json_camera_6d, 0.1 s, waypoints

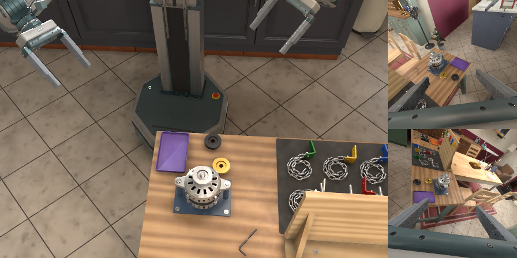R -373 -169 1250, 63 76 16, -45 53 -72, 128. L 237 -290 1305, -60 75 29, -60 -66 46, 128. Camera 2215, -3 -54 -84
{"right": {"position": [-0.373, -0.169, 1.250], "rotation": [0.637, -0.381, -0.670, -0.447, 0.526, -0.724], "gripper": 0.128}, "left": {"position": [0.237, -0.290, 1.305], "rotation": [-0.535, -0.105, -0.838, -0.596, -0.656, 0.463], "gripper": 0.128}}

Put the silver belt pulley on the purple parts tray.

{"right": {"position": [-0.373, -0.169, 1.250], "rotation": [0.637, -0.381, -0.670, -0.447, 0.526, -0.724], "gripper": 0.128}, "left": {"position": [0.237, -0.290, 1.305], "rotation": [-0.535, -0.105, -0.838, -0.596, -0.656, 0.463], "gripper": 0.128}}
